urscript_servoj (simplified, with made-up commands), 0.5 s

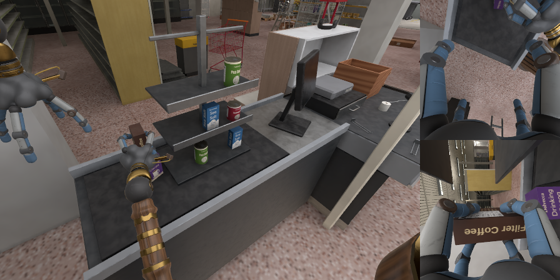R joints 97 -34 -118 102 -45 -32 -124, 814 129 271, 99 7 -11, -12 70 -70, 67, tips 0 -44 177, 44 0 177, -2 42 177, -43 2 177. L joints 57 109 -83 92 109 -96 128, 699 357 441, 0 0 -100, 0 -100 0, 195, tips 0 110 179, 110 0 179, 0 -110 179, -110 0 179. Torso joints 422. Camera 121 -14 799, 76 -18 -63, -23 -97 0
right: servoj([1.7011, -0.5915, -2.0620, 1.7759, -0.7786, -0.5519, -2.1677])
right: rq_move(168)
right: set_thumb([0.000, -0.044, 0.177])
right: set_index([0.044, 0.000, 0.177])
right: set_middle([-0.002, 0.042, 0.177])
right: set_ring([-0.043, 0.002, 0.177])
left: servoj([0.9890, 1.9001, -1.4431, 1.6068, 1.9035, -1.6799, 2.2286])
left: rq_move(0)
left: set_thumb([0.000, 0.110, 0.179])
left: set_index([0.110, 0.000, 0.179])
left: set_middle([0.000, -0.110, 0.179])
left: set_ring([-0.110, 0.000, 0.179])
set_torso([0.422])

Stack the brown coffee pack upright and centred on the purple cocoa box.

right: servoj([1.7442, -0.7254, -1.9336, 1.6386, -0.7522, -0.3920, -2.3075])
right: rq_move(187)
right: set_thumb([0.000, -0.038, 0.175])
right: set_index([0.029, 0.006, 0.172])
right: set_middle([0.006, 0.029, 0.172])
right: set_ring([-0.031, -0.003, 0.172])
left: servoj([0.9918, 1.8995, -1.4424, 1.6113, 1.9040, -1.6789, 2.2302])
set_torso([0.424])
